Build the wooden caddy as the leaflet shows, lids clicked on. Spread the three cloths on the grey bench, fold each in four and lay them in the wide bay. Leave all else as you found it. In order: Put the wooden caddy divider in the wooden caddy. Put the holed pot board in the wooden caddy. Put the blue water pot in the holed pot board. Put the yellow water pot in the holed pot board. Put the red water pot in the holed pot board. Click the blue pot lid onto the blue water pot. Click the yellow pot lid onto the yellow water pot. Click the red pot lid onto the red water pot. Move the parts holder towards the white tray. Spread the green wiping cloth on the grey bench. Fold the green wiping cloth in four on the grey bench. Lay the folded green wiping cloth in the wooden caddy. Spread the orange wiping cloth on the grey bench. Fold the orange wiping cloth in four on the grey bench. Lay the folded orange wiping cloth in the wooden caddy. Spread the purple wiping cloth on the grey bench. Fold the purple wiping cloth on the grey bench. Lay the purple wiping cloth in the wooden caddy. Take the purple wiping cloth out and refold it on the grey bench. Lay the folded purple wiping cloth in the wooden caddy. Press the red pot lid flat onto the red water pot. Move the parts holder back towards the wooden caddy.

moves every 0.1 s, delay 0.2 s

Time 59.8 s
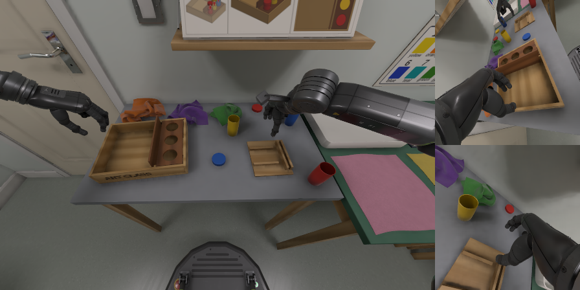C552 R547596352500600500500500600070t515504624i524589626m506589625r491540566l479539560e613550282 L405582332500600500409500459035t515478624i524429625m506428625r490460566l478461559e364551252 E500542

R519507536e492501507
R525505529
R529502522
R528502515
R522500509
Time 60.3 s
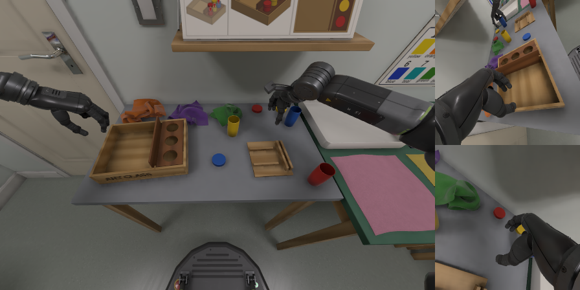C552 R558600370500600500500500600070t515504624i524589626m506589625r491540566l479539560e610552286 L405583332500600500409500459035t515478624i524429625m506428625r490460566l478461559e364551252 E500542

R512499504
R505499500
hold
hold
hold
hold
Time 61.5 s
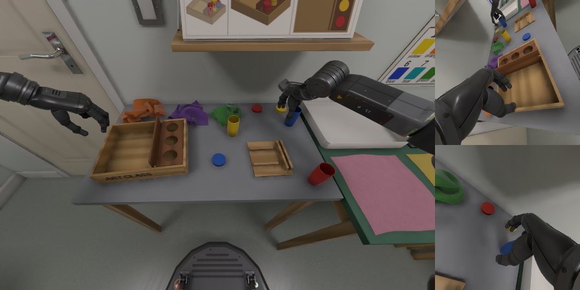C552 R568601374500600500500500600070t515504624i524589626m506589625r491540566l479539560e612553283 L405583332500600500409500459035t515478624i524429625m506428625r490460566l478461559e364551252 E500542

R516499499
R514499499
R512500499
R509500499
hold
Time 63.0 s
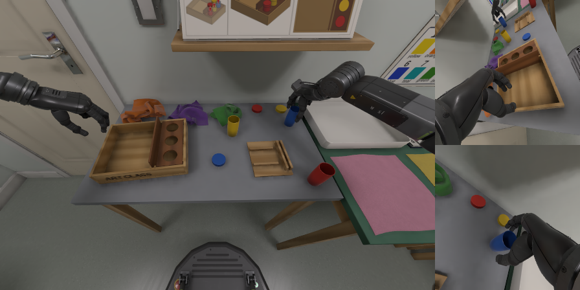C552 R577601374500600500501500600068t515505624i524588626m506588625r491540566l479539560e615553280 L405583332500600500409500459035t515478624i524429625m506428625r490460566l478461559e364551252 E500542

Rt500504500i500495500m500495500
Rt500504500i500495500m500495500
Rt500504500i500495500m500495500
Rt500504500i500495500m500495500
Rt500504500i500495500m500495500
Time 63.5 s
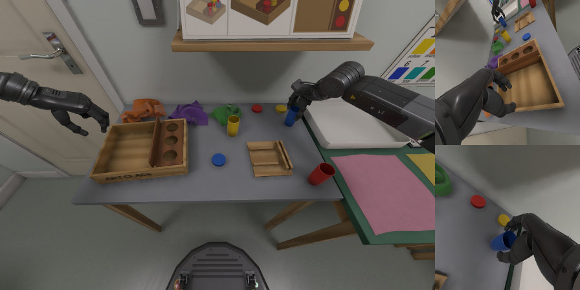C552 R577601374500600500501500600052t515512624i524580626m506579626r491540566l479539560e615553280 L405583332500600500409500459035t515478624i524429625m506428625r490460566l478461559e364551252 E500542

Rt500504500i500495500m500495500
Rt500504500i500495500m500495500
Rt500504500i500495500m500494500
Rt500499500i500494500m500500499
R500499499i500494500
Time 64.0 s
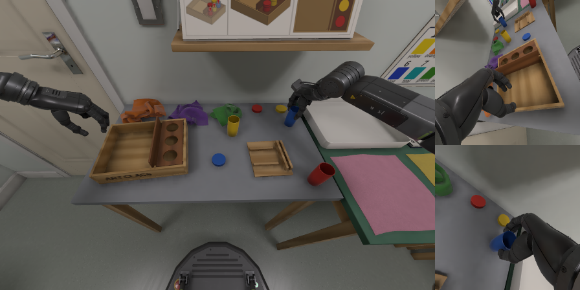C552 R577601374500600500501500600040t515517625i524572626m506572626r491540566l479539560e615553280 L405583332500600500409500459035t515478624i524429625m506428625r490460566l478461559e364551252 E500542

Rt500507499i500498499m500496499
Rt501514498i499498499m500493499r500500497l500500498
Rt501510499i499499500m500496500l500500497
Rt501510499i499497499m500495499r500500497
Rt500511498i500495498m500494498r500500497l501500497
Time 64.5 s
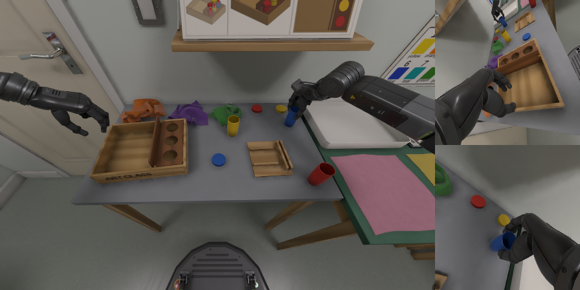C552 R577601374500600500501500600037t515518624i524569625m506570625r491540565l479539559e615553280 L405583332500600500409500459035t515478624i524429625m506428625r490460566l478461559e364551252 E500542

hold
Ri500495499r499500497l501501498
R500496497r499500497l500500498
R500491494l500500498
R497487487i499496499r500501497l500500498
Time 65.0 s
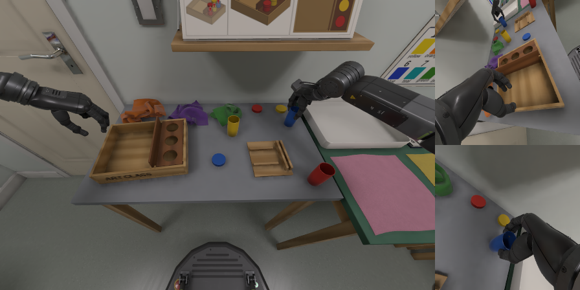C552 R577601374500600500501500600037t515518624i524569625m506570625r490540561l480539555e615553280 L405583332500600500409500459035t515478624i524429625m506428625r490460566l478461559e364551252 E500542

R493487477
R488489469
R485490466t501512498m500493498r500501499l500501499
R482491469t501514498i499495499
R479492472t501515498i499494499m500492498r500502499
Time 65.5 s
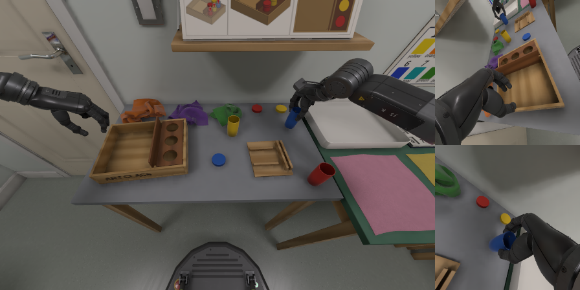C552 R574597365500600500501500600037t515518624i524569625m506570625r490541557l479540552e619552275 L405583332500600500409500459035t515478624i524429625m506428625r490460566l478461559e364551252 E500542

R477491475499499500500t501516497l500501499
R474491477m499491497
R472491479500499501500l500501500
R471492480500499501500e494493508
R471492482499499500500
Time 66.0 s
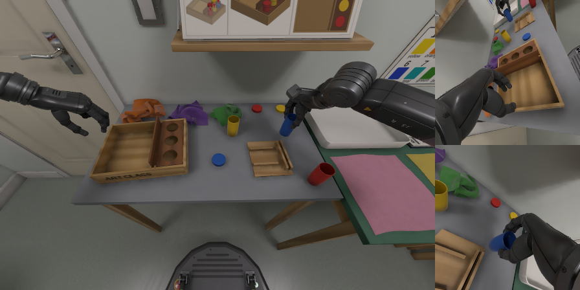C552 R563592352500600500500500600036t515519624i524569625m506570626r490543556l478541551e621550273 L405583332500600500409500459035t515478624i524429625m506428625r490460566l478461559e364551253 E500542

R470492484499498500500
R470493485
R469493486500499500500
R468493486500499500500
R467493487
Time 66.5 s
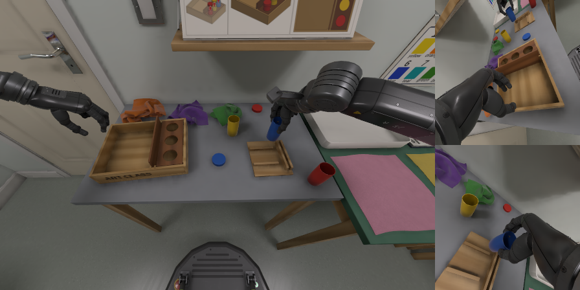C552 R549589344500600500498500600036t516519624i523569625m506570625r490543556l478542551e617547278 L405582332500600500409500459035t515478624i524429625m506428625r490460566l478461559e364551253 E500542

R467494488500499500500
R466494490500499500500
R466495492
R466495494500499500500
R467496497
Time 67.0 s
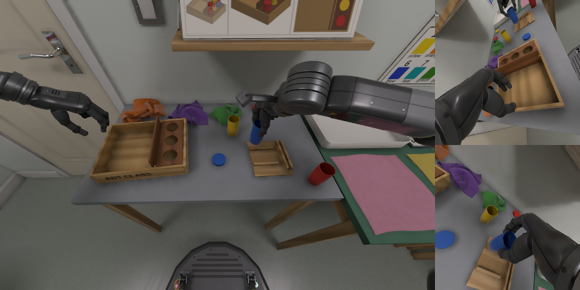C552 R530586337500600500496500600036t516519624i523569625m506570625r490543556l478542551e607545288 L405582332500600500409500459035t515478624i524429625m506428625r490460566l478461559e364551252 E500542

R467496499500498500500
R468497501e471493516
R467497503500499501500
R467497504500499501500
R466497505
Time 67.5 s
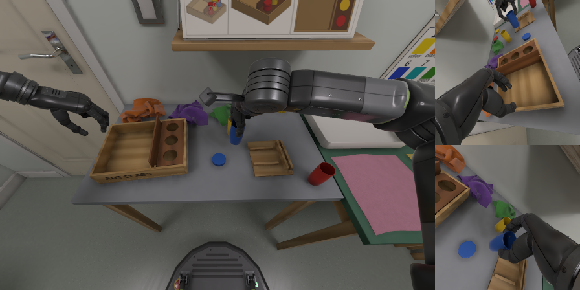C552 R512584336500600500494500600036t516519624i523569625m506570625r490543556l478542551e592542298 L405582332500600500409500459035t515478624i524429625m506428625r490460566l478461559e364551252 E500542

R466497506501498500500t500515498
R467498506
R467498507
R467498507500499501500
R467498508500498501500
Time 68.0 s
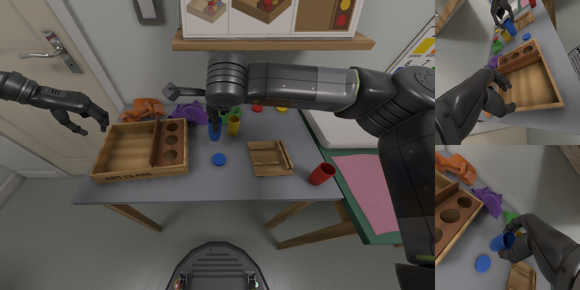C552 R494583340500600500492500600036t515519625i523569625m506570625r490543556l478542551e576540305 L405582332500600500409500459035t515478624i524429625m506428625r490460566l478461559e364551252 E500542

R468498508
R469499509501499500500
R469499510501499500500
R469499511
R470499513
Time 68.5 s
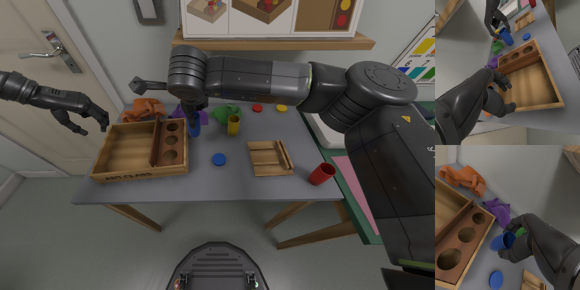C552 R477583344500600500490500600036t515519625i523569625m506570625r490543556l478542551e559540307 L405582332500600500409500459035t515478624i524429625m506428625r490460566l478461559e364551252 E500542

R470499515500499501500
R471500517
R475500516501499501500
R482500512
R490499507
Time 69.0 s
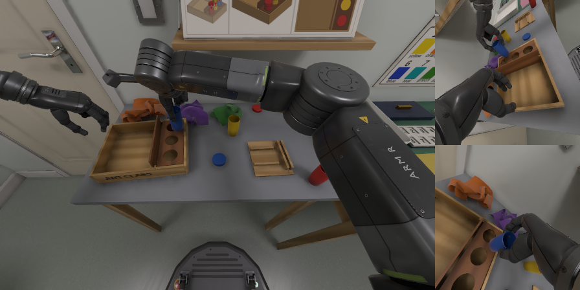C552 R461583352500600499489501599036t515519625i523569625m506570625r490543556l478542551e541540307 L405582332500600500409500459035t515478624i524429625m506428625r490460566l478461559e364551252 E500542

hold
R500498500t499515497
hold
hold
R500501499499500499500
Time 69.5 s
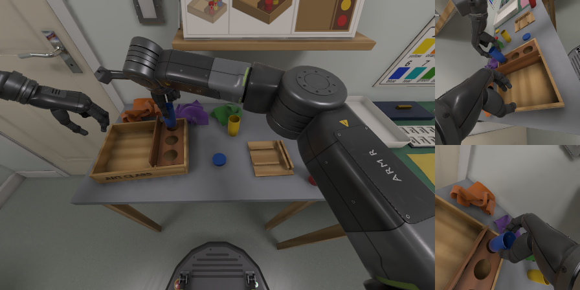C552 R455584356500600500488500599036t515519625i523569625m506570625r490543556l478542551e535541305 L405582332500600500409500459035t515478624i524429625m506428625r490460566l478461559e364551252 E500542

R500504499
R500505499498500499500
R501504500498500499500
R501502500499500499500
hold
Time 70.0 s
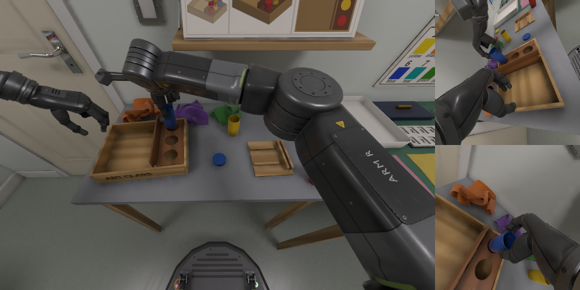C552 R455585356501600498488502599036t514519625i523569625m506570625r490543556l478542551e533541305 L405582332500600500409500459035t515478624i524429625m506428625r490460566l478461559e364551252 E500542

hold
hold
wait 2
R502498499t501515497m500490496
hold
hold
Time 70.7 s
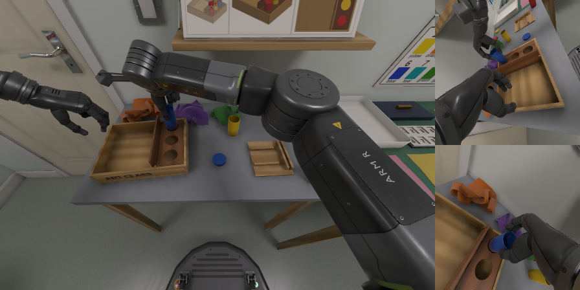C552 R455586356502600497488503599036t514519625i523569625m506570625r490543556l478542551e532542305 L405582332500600500409500459035t515478624i524429625m506428625r490460566l478461559e364551252 E500542

hold
R501500499
R501501499
R501502498
R501503498
R502504499
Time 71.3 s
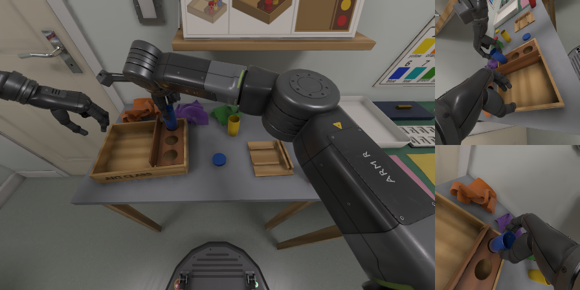C552 R455587357502600497488503599036t515518625i523569625m506569625r490543556l478542551e533542305 L405582332500600500409500459035t515478624i524429625m506428625r490460566l478461559e364551252 E500542

R502505499
R501505499
R501504499
R501504499
R501504499
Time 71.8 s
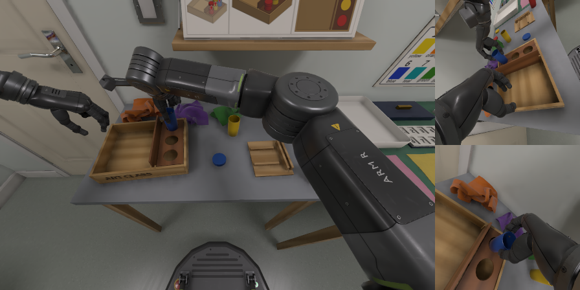C552 R455589356502600497488503599036t515518625i523569625m506569625r490543556l478542551e533543305 L405582332500600500409500459035t515478624i524429625m506428625r490460566l478461559e364551252 E500542

R501505499
R501505499
R501505499
R501504499t502516497i500495499m500491497
R501504499
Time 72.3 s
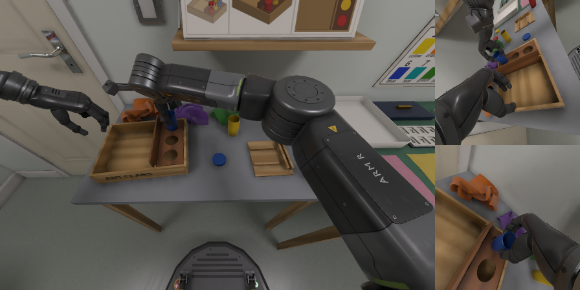C552 R455592356502600497488503599036t515518625i523569625m506569625r490543556l478542551e533545305 L405582332500600500409500459035t515478624i524429625m506428625r490460566l478461559e364551252 E500542

R501505498
R501505499
R501504499
R501504499
R501504498
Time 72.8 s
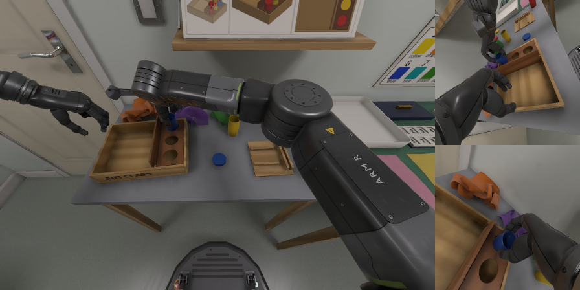C552 R455595356502600497488503599036t516518625i524569625m506569625r490543556l478542551e533546305 L405582332500600500409500459035t515478624i524429625m506428625r490460566l478461559e364551252 E500542

R501504499
R502503499
R501502499
R501502499
R501502499
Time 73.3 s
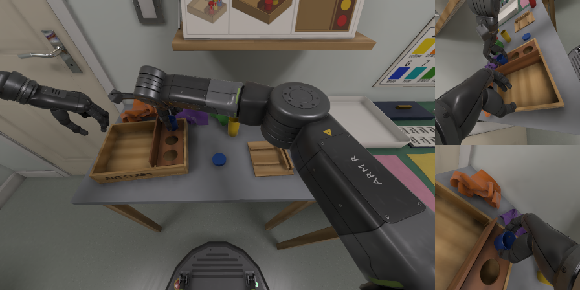C552 R455598356502600497488503599036t516518625i524569625m506569625r490543556l478542551e533548305 L405582332500600500409500459035t515478624i524429625m506428625r490460566l478461559e364551252 E500542

R501502499
R501502499
R501499499
hold
hold
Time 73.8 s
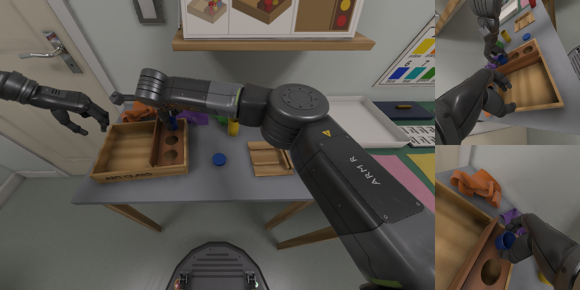C552 R455599356502600497488503599036t516518625i524569625m506569625r490543556l478542551e533548306 L405582332500600500409500459035t515478624i524429625m506428625r490460566l478461559e364551253 E500542

hold
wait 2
Rt500511498i499497499m500494498
Rt500503500i500499500m500498500
Rt500499500i500501500m500501500
Rt500499500i500501500m500501500
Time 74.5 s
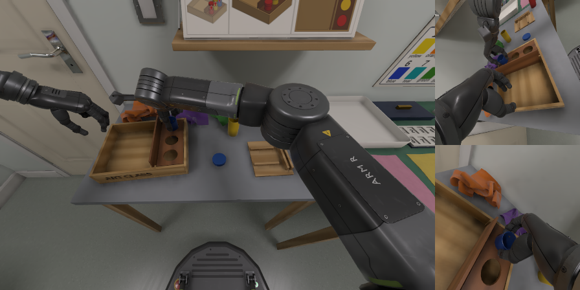C552 R455599356502600497488503599037t516518625i524569625m506569625r490543556l478542551e533548306 L405582332500600500409500459035t515478624i524429625m506428625r490460566l478461559e364551252 E500542

Rt500499500i500502500m500502500
Rt500498500i500503500m500503500
Rt500495500i500509500m500507500r500499502l500499501
R501498499t500492499i500513500m500512500r500500504l501498503
Rt500495499r500499503l501497504
Rt499498500r500498506l501499505
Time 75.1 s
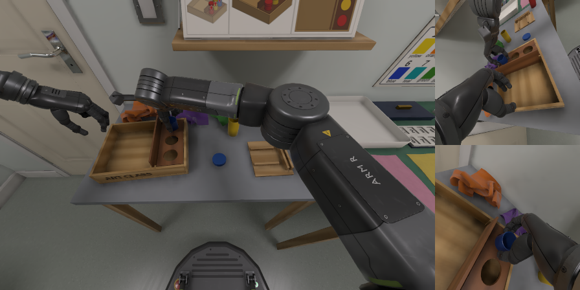C552 R455599356502600497488503599049t516512625i524577625m506576625r490542557l478541552e533548305 L405582332500600500409500459035t515478624i524429625m506428625r490460566l478461559e364551252 E500542

hold
Rr500499505l500499502
Rr500500502l500500502
Rr500500502l500500502
hold
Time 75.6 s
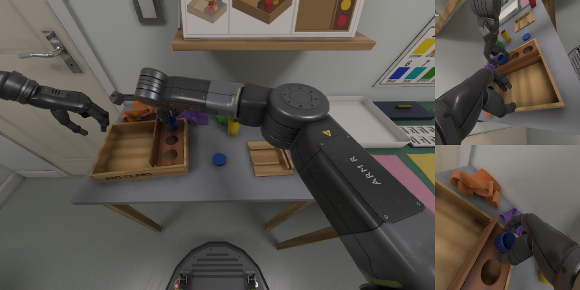C552 R455599356502600497488503599060t515509624i524584625m506584625r490540564l479539557e533548305 L405582332500600500409500459035t515478624i524429625m506428625r490460566l478461559e364551252 E500542

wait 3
R501492499
R501486499
R501482499
R501483499
R501482499
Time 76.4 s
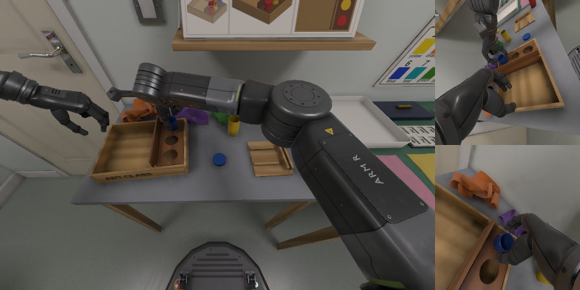C552 R455596356502600497488503599060t515509625i524584625m506584625r490540566l479539559e533547305 L405582332500600500409500459035t515478624i524429625m506428625r490460566l478461559e364551252 E500542

R501484499
R501490499
R501495499
hold
hold
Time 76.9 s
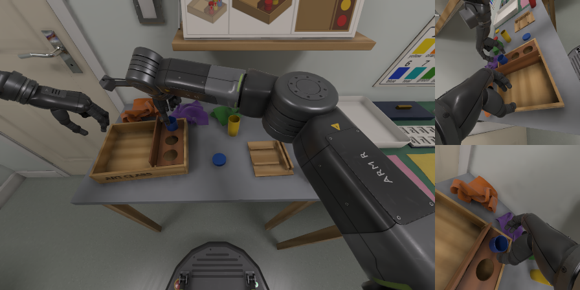C552 R455589356502600497488503599060t515509625i524584625m506584625r490540566l479539559e533543305 L405582332500600500409500459035t515478624i524429625m506428625r490460566l478461559e364551252 E500542

R509499498t500497500i500503500m500504500
R517499498t500496500i500505500m500506500
R527499498501502501500t500496500
R532500498
R534501498501502501500
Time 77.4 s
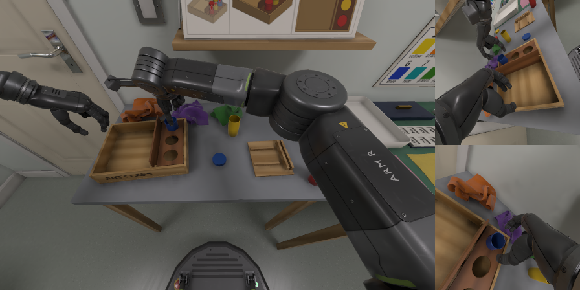C552 R459589356502600498488503599067t515506625i524588625m506588625r490540566l479539559e536542306 L405582332500600500409500459035t515478624i524429625m506428625r490460566l478461559e364551252 E500542

R533501499501501501500
R532502499501501500500
R533503500501501500500
R532506501
R532508503
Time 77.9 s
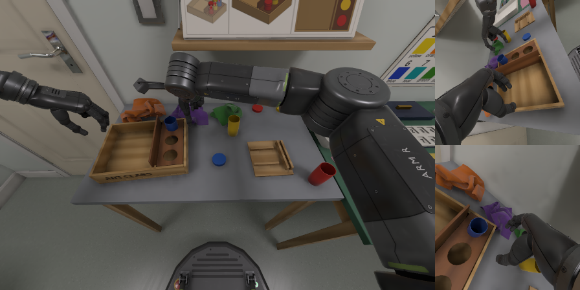C552 R476590356500600500491500600070t515505625i524589625m506590625r490540566l479539559e553542308 L405582332500600500409500459035t515478624i524429625m506428625r490460566l478461559e364551252 E500542

R531510505
R531511505
R531512504
R531511503
R532510503
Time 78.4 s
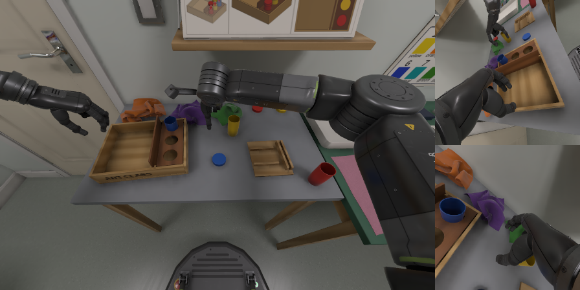C552 R490595358500600500492500600070t515505625i524589625m506590625r490540566l479539559e568545307 L405582332500600500409500459035t515478624i524429625m506428625r490460566l478461559e364551252 E500542

R532509502
R532506501
R532503501
R527501500
R518500500
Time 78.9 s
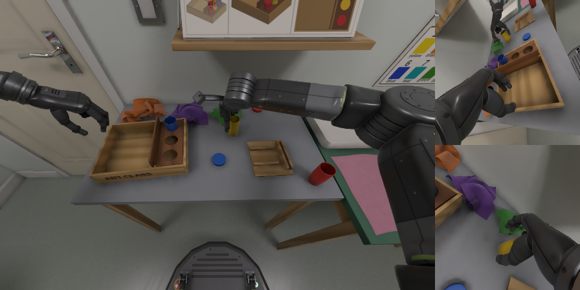C552 R506600359500600500492500600070t515505625i524589625m506590625r490540566l479539559e582548303 L405582332500600500409500459035t515478624i524429625m506428625r490460566l478461559e364551252 E500542

R509499500
hold
hold
hold
Rt500502500i500497500m500497501
Rt500505500i500494500m500495501
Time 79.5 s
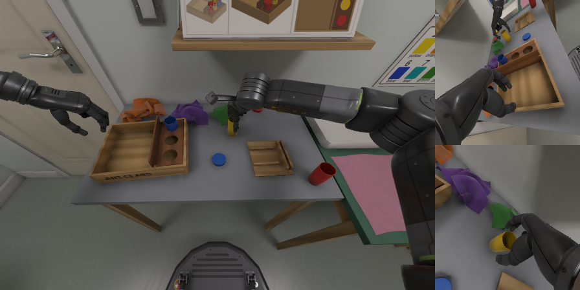C552 R514601360500600500491500600070t515505625i524589625m506590625r490540566l479539559e588548300 L405582332500600500409500459035t515478624i524429625m506428625r490460566l478461559e364551252 E500542

R501499499m500495500
Rt500504500i500495500m500495500
Rt500504500i500495500m500495500
Rt500504500i500495500m500495500
Rt500504500i500495500m500495500
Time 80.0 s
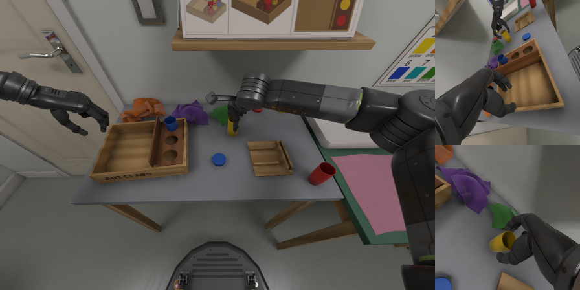C552 R514601360500600500492500600058t515510625i524582625m506583625r490540566l479539559e588548300 L405582332500600500409500459035t515478624i524429625m506428625r490460566l478461559e364551252 E500542

Rt500504500i500495500m500495500
Rt500504500i500495500m500495500
Rt500504500i500495500m500495500
Rt500504500i500495500m500495500
Rt500505500i500495500m500495500
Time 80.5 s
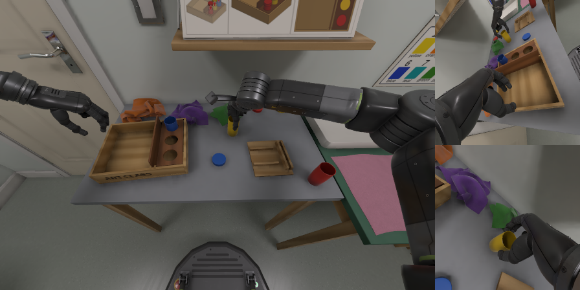C552 R514601360500600500492500600043t515516625i524574625m506575625r490540566l479539559e588548300 L405582332500600500409500459035t515478624i524429625m506428625r490460566l478461559e364551252 E500542

Rt500500499i499500500m500495500
Rt501504499i499499499m500498499
Rt501510498i499496499m500497498r500500498l500500499
Rt501516498i500493499m500495498r500500497l501500497
Rt501516498m500494498
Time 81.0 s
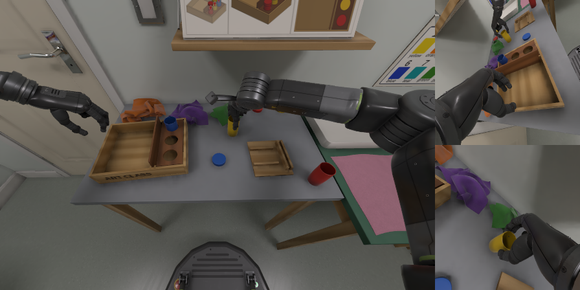C552 R514601360500600500492500600039t515517624i523571625m506571625r490540566l479539559e588548300 L405582332500600500409500459035t515478624i524429625m506428625r490460566l478461559e364551252 E500542

Ri499492499m500493498r500500497l501501497
Rr500500497
Ri499492498l500500498
Rr499500497l500500498
R501498498
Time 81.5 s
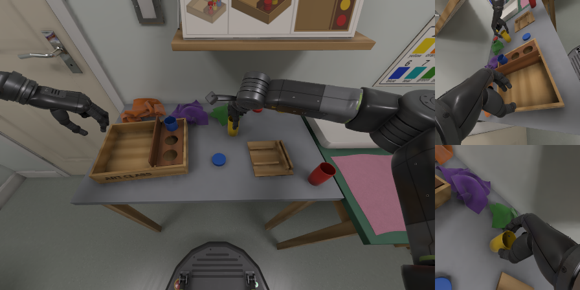C552 R514601360500600500492500600036t515519624i524570626m506571625r491540561l479540555e588548300 L405582332500600500409500459035t515478624i524429625m506428625r490460566l478461559e364551252 E500542

R499492497r500501497l500501498
R495486495500499500500
R489483489500495500500
R484483484500491500500r500501499l500501499
R480484481500489500500
R477486479500488500500
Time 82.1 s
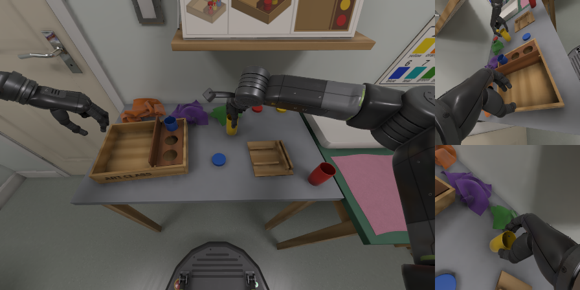C552 R512598358500600500490500600036t515519624i524570625m506571625r490541558l479541552e588546301 L405582332500600500409500459035t515478624i524429625m506428625r490460566l478461559e364551252 E500542

R475488478500488500500r499501499
R474488479500489501500
R474489481499489501500
R473489482499488500500
R473488483500487500500
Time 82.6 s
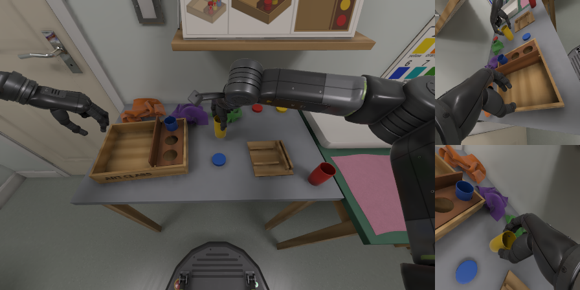C552 R499590348500600500469500595036t515519624i524570625m506571625r490542556l478542551e584543302 L405582332500600500409500459035t515478624i524429625m506428625r490460566l478461559e364551252 E500542

R471488483500487501500
R471489484500487501500
R471491487500487500500
R470493491500487500500
R470495495500488500500
